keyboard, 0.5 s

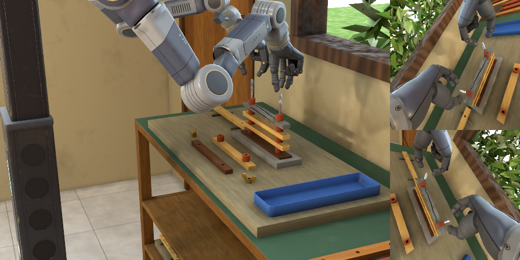R 227 423 1601, -2 100 -2, 57 2 82, 30, tips 15 24 124, 24 70 125, 6 69 126, -10 40 66, -21 39 59. L 163 423 1770, -2 100 0, -97 -2 25, 30, tips 15 -24 124, 24 -70 125, 7 -69 125, -10 -40 66, -22 -39 59. Base. Camera 675, -1 32 95, 100 2 0

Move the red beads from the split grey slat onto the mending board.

R> f21 s1 q1 x1 L> a1 f22 e1 x1
